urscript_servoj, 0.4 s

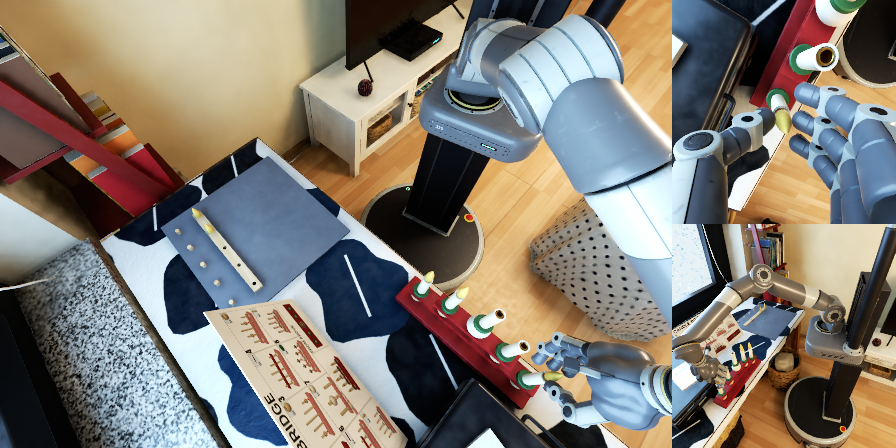R joints -16 59 47 73 -74 93 -155, 550 393 186, -4 -21 -98, -97 -23 9, 16, tips 0 -21 176, 30 18 178, 0 18 178, -30 17 178. Torso joints 787. Base. Camera 792 99 831, -39 -30 -87, -55 83 -4
servoj([-0.2797, 1.0270, 0.8167, 1.2733, -1.2876, 1.6207, -2.6985])
rq_move(229)
set_thumb([0.000, -0.021, 0.176])
set_index([0.030, 0.018, 0.178])
set_middle([0.000, 0.018, 0.178])
set_ring([-0.030, 0.017, 0.178])
set_torso([0.787])
set_base([0.000, 0.000, 0.0000])

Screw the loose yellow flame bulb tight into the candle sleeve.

servoj([-0.2410, 1.0616, 0.8977, 1.2764, -1.3726, 1.6530, -2.8552])
rq_move(234)
set_thumb([0.000, -0.019, 0.175])
set_index([0.030, 0.015, 0.178])
set_middle([0.000, 0.016, 0.178])
